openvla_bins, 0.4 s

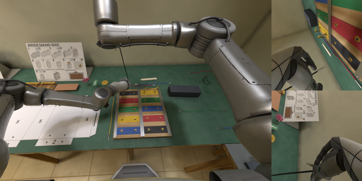R -103 -243 565, 39 22 89, -73 -51 45, 0, tips 19 45 123, 20 60 124, 7 48 68, -11 46 61. L -96 -58 717, -15 -44 88, -99 12 -11, 22, tips 15 -24 123, 17 -78 124, 7 -47 80, -11 -44 71. Base. Head -2 49. Camera 625, 0 -66 -75

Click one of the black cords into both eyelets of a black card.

128 128 129 128 128 128 1 128 128 128 128 128 128 128 128 128 128 128 128 128 128 128 128 128 128 56 128 128 128 128 128 128 128 128 128 128 128 128 128 128 128 128 128
